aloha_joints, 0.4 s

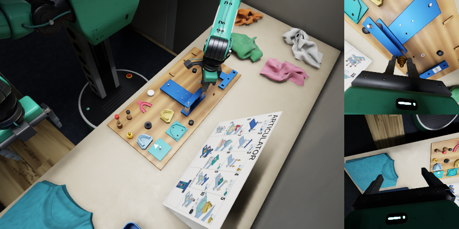R joints 7 107 5 110 111 -96 20, 428 -522 1086, 0 0 -100, 0 100 0, 110. L joints 93 23 -95 92 92 -86 108, 604 56 907, 0 0 -100, -64 77 1, 31. Torso joints 566. Base. Camera 805 -487 1612, -26 42 -87, 77 63 7
[1.615, 0.410, -1.659, 1.599, 1.608, -1.502, 1.884, 0.28, 0.128, 1.870, 0.095, 1.914, 1.929, -1.676, 0.356, 1.00, 0.566, 0.000, 0.000, 0.000]

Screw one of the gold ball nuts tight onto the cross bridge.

[1.628, 0.408, -1.671, 1.599, 1.618, -1.498, 2.635, 0.28, 0.126, 1.874, 0.100, 1.911, 1.934, -1.678, 0.355, 1.00, 0.563, 0.000, 0.000, 0.000]
